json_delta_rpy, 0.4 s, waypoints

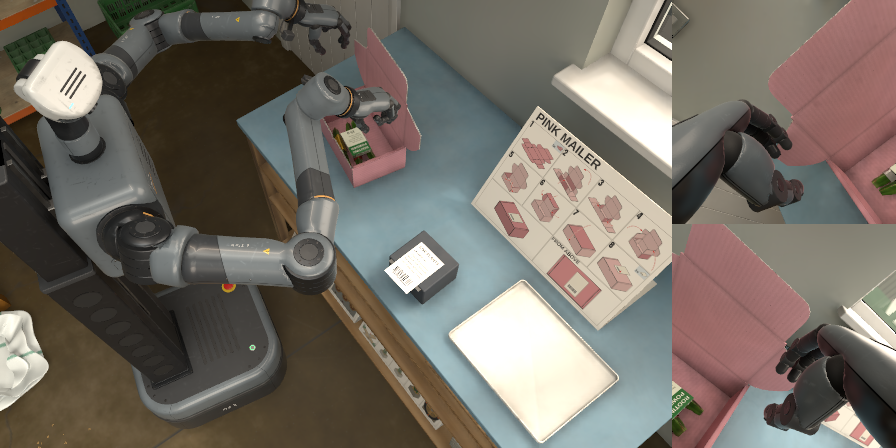R 632 -28 240, 15 0 -99, 98 9 15, 38, tips 17 19 124, 26 74 125, 6 74 124, -13 40 67. L 641 243 243, 14 0 -99, -99 7 -14, 38, tips 17 -20 123, 26 -74 125, 6 -74 124, -13 -40 67. Base. Camera 253 -836 1288, 15 49 -86, 91 -40 -7

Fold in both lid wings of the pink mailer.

{"right": {"position": {"x": 82.2, "y": -8.4, "z": 16.8}, "rotation": {"roll": 1.0, "pitch": 0.3, "yaw": -4.4}, "thumb": {"thumb_x": -0.1, "thumb_y": -0.4, "thumb_z": 0.0}, "index": {"index_x": 0.1, "index_y": -0.1, "index_z": 0.0}, "middle": {"middle_x": 0.0, "middle_y": -0.1, "middle_z": 0.0}, "ring": {"ring_x": -0.1, "ring_y": 0.3, "ring_z": -0.5}}, "left": {"position": {"x": 77.7, "y": -4.7, "z": 11.8}, "rotation": {"roll": -0.9, "pitch": 0.6, "yaw": 4.2}, "grip": 0.40, "thumb": {"thumb_x": -0.4, "thumb_y": -0.2, "thumb_z": -0.1}, "index": {"index_x": 0.0, "index_y": 0.1, "index_z": 0.5}, "middle": {"middle_x": 0.0, "middle_y": -0.6, "middle_z": 0.1}, "ring": {"ring_x": 0.0, "ring_y": 0.0, "ring_z": 0.1}}, "base": {"forward": 0.1, "left": 0.0, "turn_left": 0.0}}
